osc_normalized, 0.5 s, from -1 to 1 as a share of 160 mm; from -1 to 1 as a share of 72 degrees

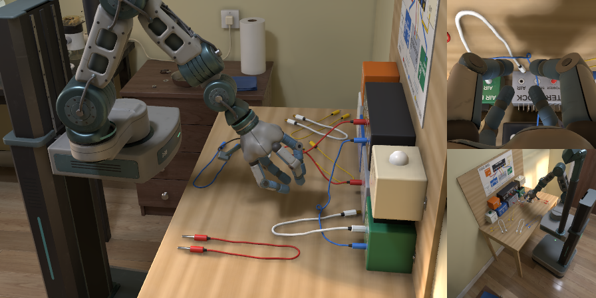R 514 -93 876, 60 5 -80, 51 75 42, 38, tips 0 -28 157, 28 0 157, 0 29 157, -28 0 157. Base. Camera 676 -1212 1551, -24 85 -47, 97 25 -5

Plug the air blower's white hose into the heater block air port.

[0.150, -0.044, -0.033, 0.001, -0.016, 0.035, 0.53, 0.000, 0.000, 0.000, 0.000, 0.000, 0.000, 0.000, 0.000, 0.000, 0.000, 0.000, 0.000, 0.000, 0.000, 0.000]
